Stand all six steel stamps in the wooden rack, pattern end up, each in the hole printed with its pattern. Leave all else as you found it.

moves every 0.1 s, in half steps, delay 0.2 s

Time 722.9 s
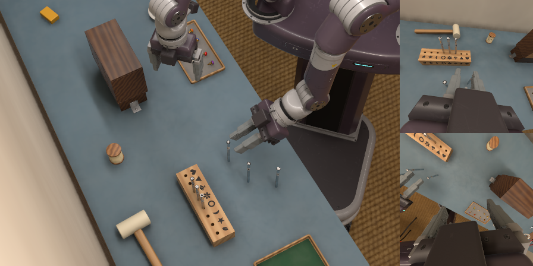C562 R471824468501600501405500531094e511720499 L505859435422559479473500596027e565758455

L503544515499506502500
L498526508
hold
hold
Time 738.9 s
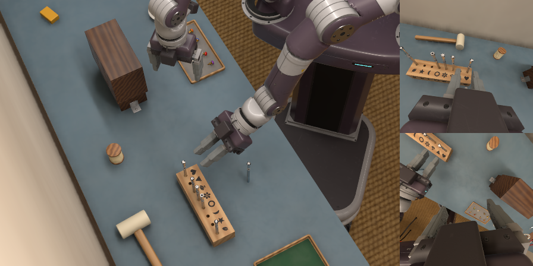C562 R471824468501600501405500531094e511720499 L487857426427557462454500589027e558762460

L610480504
L614504504
L606524502
L577552502
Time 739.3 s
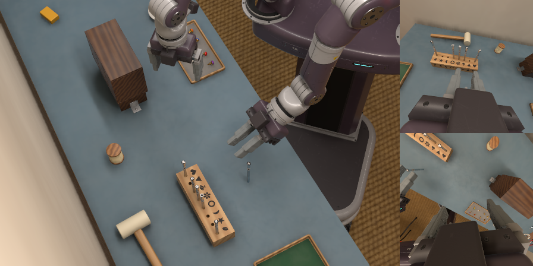C562 R471824468501600501405500531094e511720499 L509852427427557462454500589027e568753458

L546574500
L515572497
L498556495
L496530495
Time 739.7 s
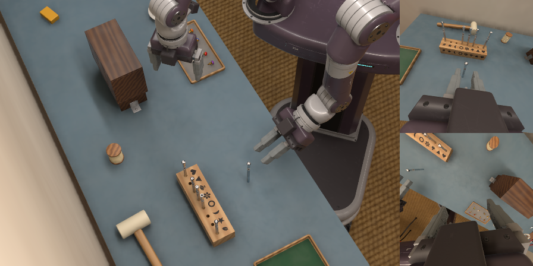C562 R471824468500600501405500531094e511720499 L519865427427557462454500589027e568763453

hold
hold
hold
L488506493
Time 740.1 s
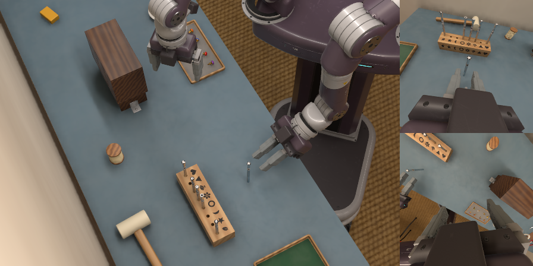C562 R471824468500600501405500531094e511720499 L518869426427557462454500589027e566767452

L476514486
L471516486
L478512490
L488508493
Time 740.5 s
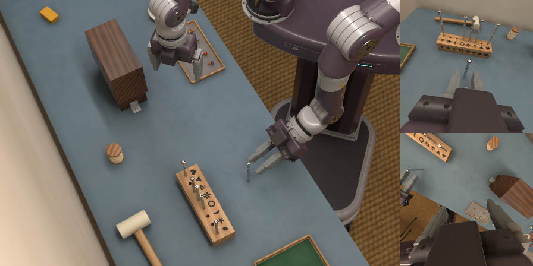C562 R471824468500600501405500531094e511720499 L514871424427557462454500589027e564770451

L495502497
L500500500
hold
hold
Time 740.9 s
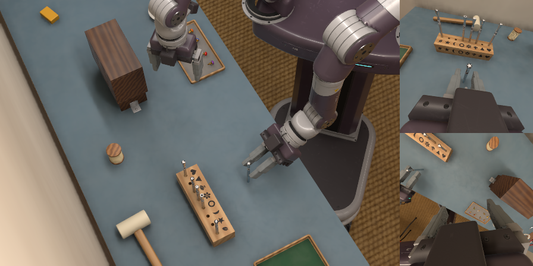C562 R471824468500600501405500531094e511720499 L512873423427557462454500589027e563772451

L502498501501500498472
hold
hold
hold
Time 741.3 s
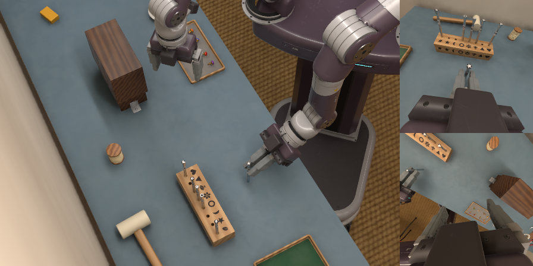C562 R471824468501600501405500531094e511720499 L512873423428558462454500589005e563771451

hold
hold
hold
hold
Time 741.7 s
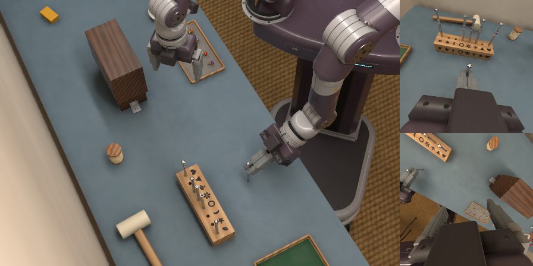C562 R471824468501600501405500531094e511720499 L512873423428558462454500589005e563771451

L497476494
L490456481
L474452460
L460456441
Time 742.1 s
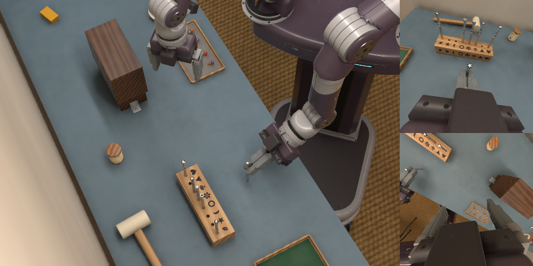C562 R471824468501600501405500531094e511720499 L511868421428558462454500589005e565767450

L452462430
L450470426
L450476426
L453478428
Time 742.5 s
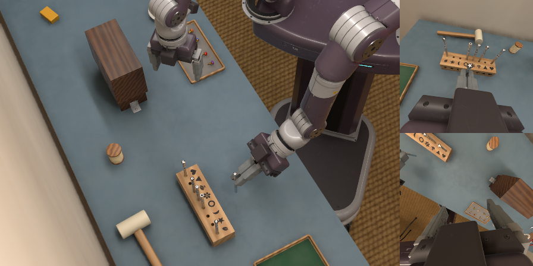C562 R471824467500600501405500531094e511720499 L501861407428558463454500589005e565764445

L459482438
L467490449
L477500464
L484508475
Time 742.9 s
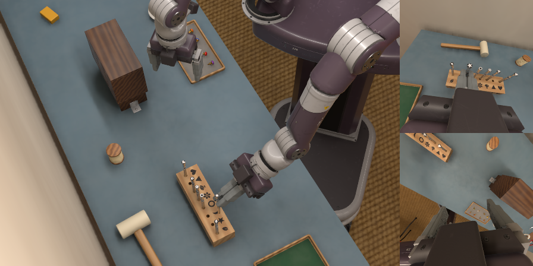C562 R471824467500600501405500531094e511720499 L492858393428558462454500589005e564767440

L493506487
L499502497
hold
hold
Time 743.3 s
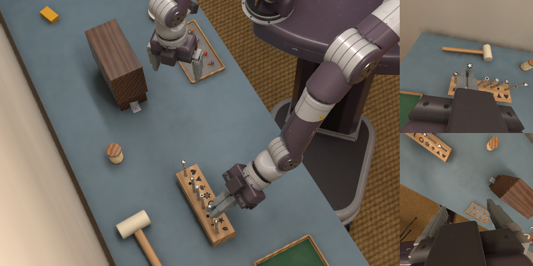C562 R471824467500600501405500531094e511720499 L489859389428558462454500589005e563770438

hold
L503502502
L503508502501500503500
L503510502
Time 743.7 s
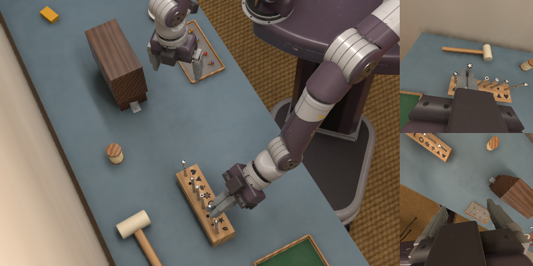C562 R471824468501600501405500531094e511720499 L489860389428558462454500589005e563771438

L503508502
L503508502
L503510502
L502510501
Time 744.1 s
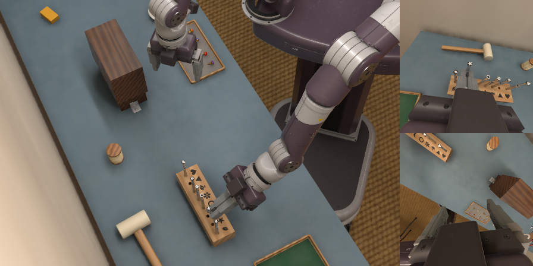C562 R471824467501600501405500531094e511720499 L489862389427557462454500589005e563773438

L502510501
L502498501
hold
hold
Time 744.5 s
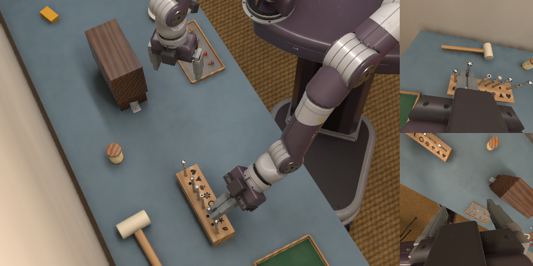C562 R471824468500600501405500531094e511720499 L489863390427557462454500589005e562774438

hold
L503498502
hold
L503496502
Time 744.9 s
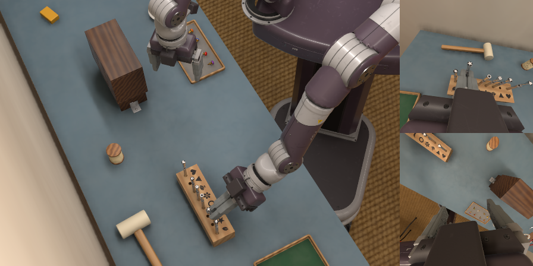C562 R471824468500600501405500531094e511720499 L489863389427557462454500589005e562773438

L502490501
L502484501498500503500
L503486502494500510500
L504492500491500516500
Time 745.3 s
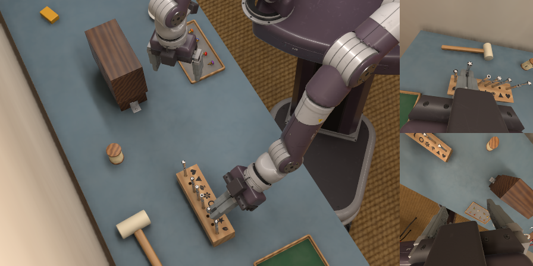C562 R471824467501600501405500531094e511720499 L489861389427556462454500589005e563772438

L503494499490498517500
L502494501492498514500
L503496502496500507500
hold
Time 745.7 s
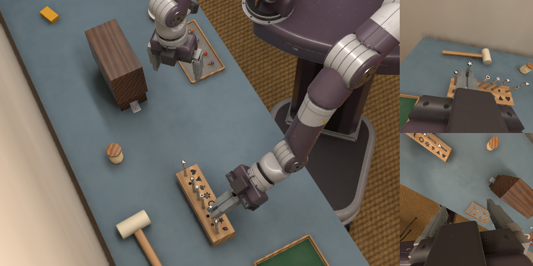C562 R471824467501600501405500531094e511720499 L490860389422546458453500588005e563775438

hold
hold
L502500501
L501504503
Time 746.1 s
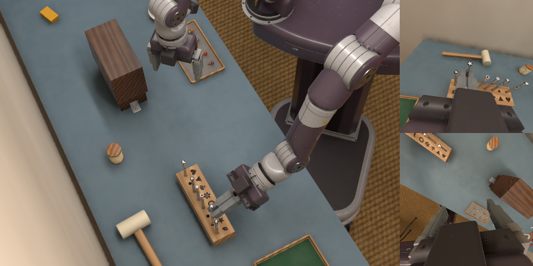C562 R471824467501600501405500531094e511720499 L490860389421545459454500589005e564775438

L501506503
L502508501
L502508501
L502508501
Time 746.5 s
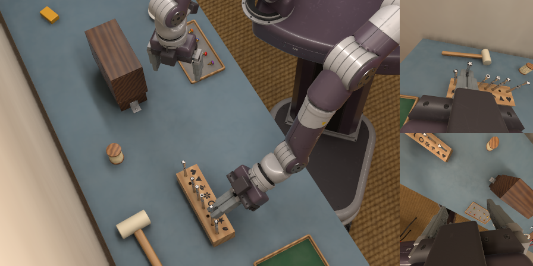C562 R471824468501600501405500531094e511720499 L489862390421545459454500589005e563777438

L502510501
L502510501
L503508502
L503508502
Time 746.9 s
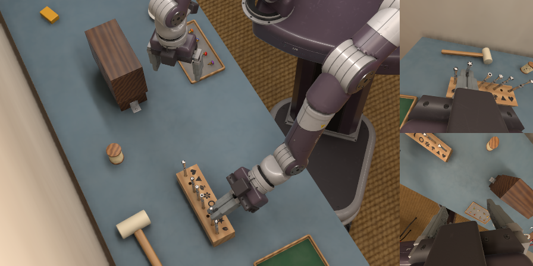C562 R471824467501600501405500531094e511720499 L489864389421545459454500589005e563779437

L503510502
L502510501
L502510501
L502510501
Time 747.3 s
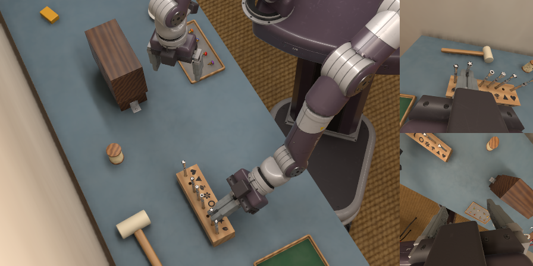C562 R471824467501600501405500531094e511720499 L489867389421545459454500589005e562781437

L503510502
L503508502
L502508501500500500510
L502504501500500500507
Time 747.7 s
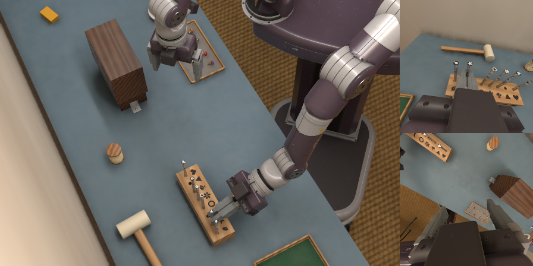C562 R471824467501600501405500531094e511720499 L489869390421545459454500589005e562784437

hold
hold
hold
hold
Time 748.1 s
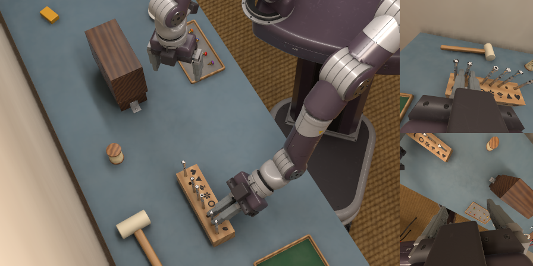C562 R471824467501600501405500531094e511720499 L489870389421545459454500589012e562784437

L520486509
L539472520
L553450528
L559430530
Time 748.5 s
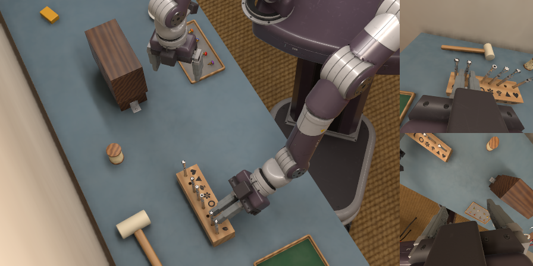C562 R471824467501600501405500531094e511720499 L493868391421545459454500589012e564780437

L560414529
L558408528502500501540
L556410527502500501540
L550418526500500500540
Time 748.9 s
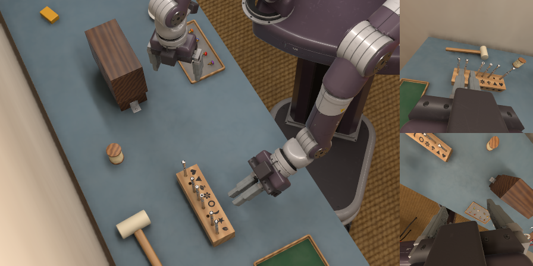C562 R471824468501600501405500531094e511720499 L505851398421545458453500588030e571762441

L531448515500502500540
L512480507499502502523
hold
L500500500500500500500
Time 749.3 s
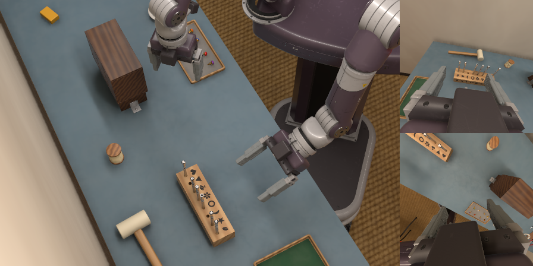C562 R471824468501600501405500531094e511720499 L512840401421545459454500589093e577751445

hold
hold
L503496502
hold
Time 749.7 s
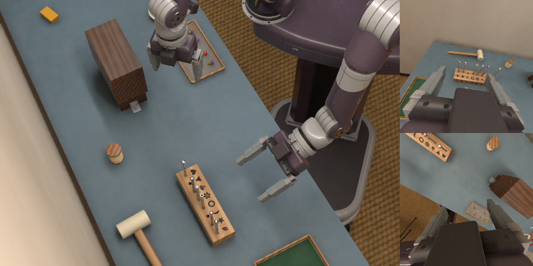C562 R471824467501600501405500531094e511720499 L511840401421545459454500589093e577751445

hold
hold
hold
hold
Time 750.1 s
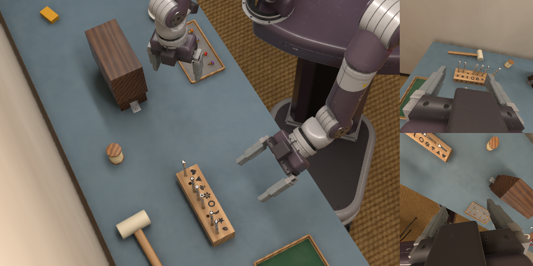C562 R471824467501600501405500531094e511720499 L512840401421545459454500589093e577751445

hold
hold
hold
hold
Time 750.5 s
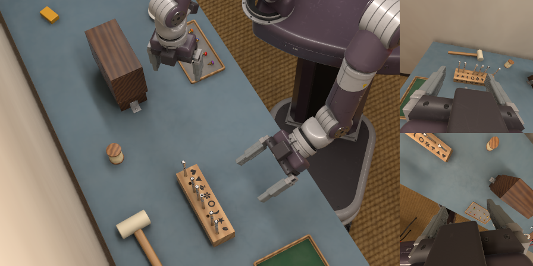C562 R471824467501600501405500531094e511720499 L512840401421545459454500589093e577751445

hold
hold
hold
hold
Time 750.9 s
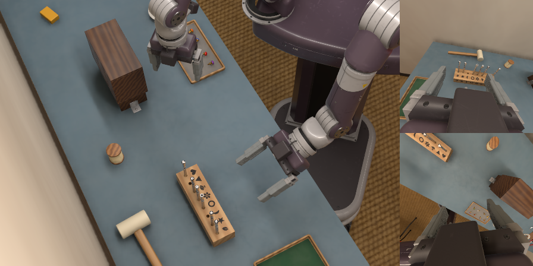C562 R471824467501600501405500531094e511720499 L512840401421545459454500589093e577751445

done
